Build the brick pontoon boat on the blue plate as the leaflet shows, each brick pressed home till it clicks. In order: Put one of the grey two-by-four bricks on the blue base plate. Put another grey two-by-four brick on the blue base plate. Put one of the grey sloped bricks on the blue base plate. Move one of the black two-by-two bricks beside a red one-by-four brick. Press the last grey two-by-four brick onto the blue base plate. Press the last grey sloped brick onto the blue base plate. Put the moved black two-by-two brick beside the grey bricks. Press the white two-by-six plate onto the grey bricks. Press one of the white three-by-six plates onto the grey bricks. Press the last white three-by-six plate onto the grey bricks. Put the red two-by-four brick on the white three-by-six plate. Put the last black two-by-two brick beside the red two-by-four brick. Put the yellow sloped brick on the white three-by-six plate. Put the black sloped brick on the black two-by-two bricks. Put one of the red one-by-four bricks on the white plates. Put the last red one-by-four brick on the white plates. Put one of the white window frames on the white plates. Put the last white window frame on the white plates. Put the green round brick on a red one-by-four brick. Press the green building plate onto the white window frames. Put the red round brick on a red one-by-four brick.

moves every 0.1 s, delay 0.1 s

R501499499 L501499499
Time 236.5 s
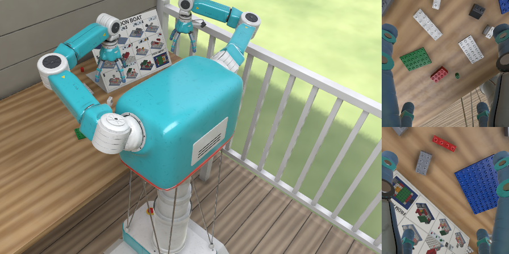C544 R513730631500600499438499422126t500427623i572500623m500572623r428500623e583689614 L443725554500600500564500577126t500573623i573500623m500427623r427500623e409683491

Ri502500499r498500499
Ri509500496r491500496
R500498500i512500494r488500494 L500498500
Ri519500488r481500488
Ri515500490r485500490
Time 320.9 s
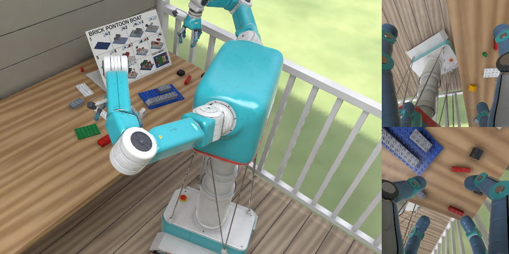C544 R523718621488599503587509549062t500462623i538500623m500537623r462500623e577689664 L462711470500600500401500514126t500573623i573500623m500427623r427500623e484671400

L500499501 B490481409
B490478406
R501499500500501500500 B490476405
B489473406
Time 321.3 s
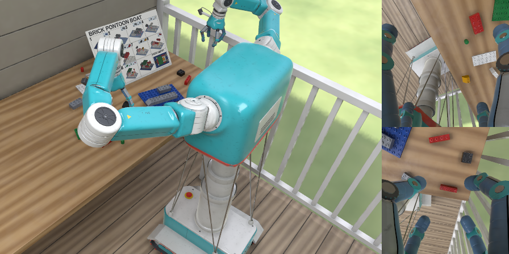C544 R550718627489599506596509527062t500462623i538500623m500537623r462500623e613689655 L455711495500600500407500537126t500573623i573500623m500427623r427500623e459671420

B488471404
R501498500 B489468402
L501499500 B489466396
L501499501500501500500 B491464395
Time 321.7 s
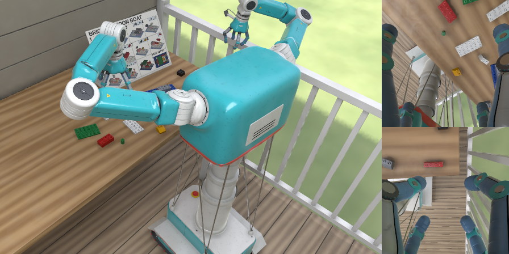C544 R580718625491599509600509500062t500462623i538500623m500537623r462500623e652688632 L455711521500600500420500560126t500573623i573500623m500427623r427500623e437671452

B492462393
B494460392
B497457395
B499456397
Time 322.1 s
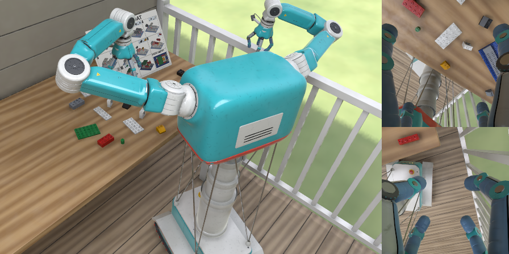C544 R604718617493599510597509479062t500462623i538500623m500537623r462500623e672689613 L459711543500600500435500576126t500573623i573500623m500427623r427500623e429671474

B501454415
B501452436
B500450444
R500499500 B499448446
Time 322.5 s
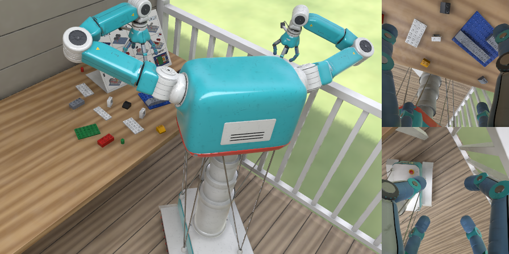C544 R629718604496599512588509454062t500462623i538500623m500537623r462500623e696689580 L470711570500600500457500590126t500573623i573500623m500427623r427500623e423671515

L501498499 B498447440
B498446437
B498444445
B499442458
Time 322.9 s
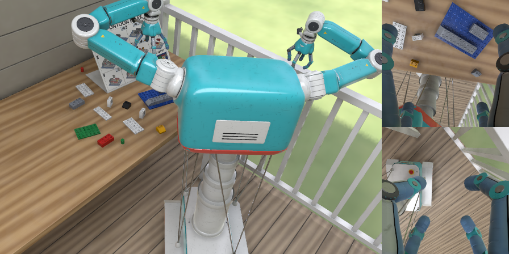C544 R645718591499599512578509438062t500462623i538500623m500537623r462500623e706689552 L483711588500600500475500597126t500573623i573500623m500427623r427500623e426671544

R499499500500499500500 L499499499500499500500 B499441467
R499499500 B499439476
L499499499 B499438479
B498438477
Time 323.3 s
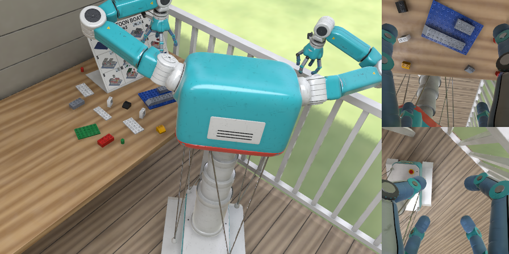C544 R651718584500599512573509432062t500462623i538500623m500537623r462500623e709689540 L489711596500600500483500599126t500573623i573500623m500427623r427500623e429671558

B498437485
B499436488
hold
L501499499
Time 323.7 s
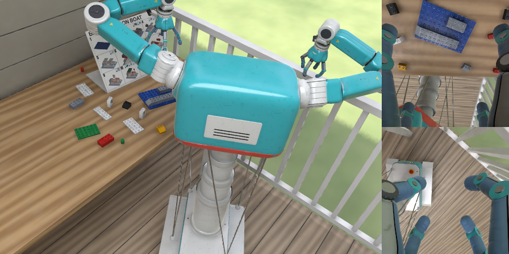C544 R655718579501599512569509428062t500462623i538500623m500537623r462500623e709689534 L494711600500600500489500599126t500573623i573500623m500427623r427500623e431671563

R499499501
hold
R500498498
hold
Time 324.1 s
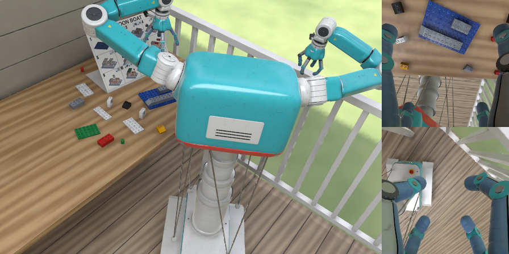C544 R651718584500599512572509432062t500462623i538500623m500537623r462500623e709689540 L489711596500600500484500599126t500573623i573500623m500427623r427500623e429671558

hold
hold
hold
hold
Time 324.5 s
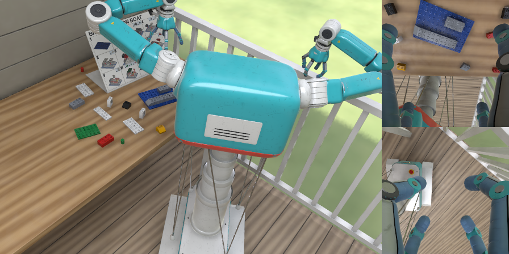C544 R655718581500599512569509428062t500462623i538500623m500537623r462500623e710689533 L494711600500600500488500599126t500573623i573500623m500427623r427500623e431671565

B499500498
B495501497
B487501515
B478501534
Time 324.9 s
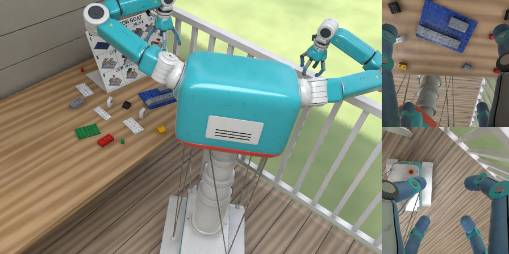C544 R653718584500599512572509431062t500462623i538500623m500537623r462500623e709689537 L491711596500600499484501599126t500573623i573500623m500427623r427500623e430671561

B477503530
R500498498 L500498497 B481504532
B490505524
hold
